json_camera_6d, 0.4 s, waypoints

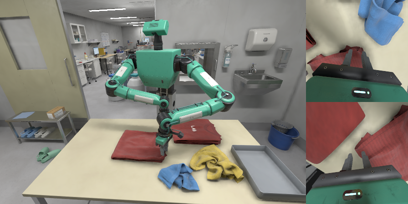R 83 189 1027, 4 91 41, -56 36 -75, 29. L 66 287 814, 3 91 41, -57 35 -74, 30. Base. Camera 679, -4 -91 -42
{"right": {"position": [0.083, 0.189, 1.027], "rotation": [0.828, 0.205, -0.522, -0.560, 0.361, -0.746], "gripper": 0.029}, "left": {"position": [0.066, 0.287, 0.814], "rotation": [0.820, 0.215, -0.530, -0.571, 0.355, -0.740], "gripper": 0.030}, "base": [0.000, 0.000, 0.000]}

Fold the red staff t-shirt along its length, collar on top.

{"right": {"position": [0.084, 0.188, 1.027], "rotation": [0.951, 0.097, -0.294, -0.308, 0.406, -0.861], "gripper": 0.036}, "left": {"position": [0.064, 0.287, 0.813], "rotation": [0.947, 0.104, -0.305, -0.320, 0.401, -0.858], "gripper": 0.037}, "base": [0.000, 0.000, 0.000]}
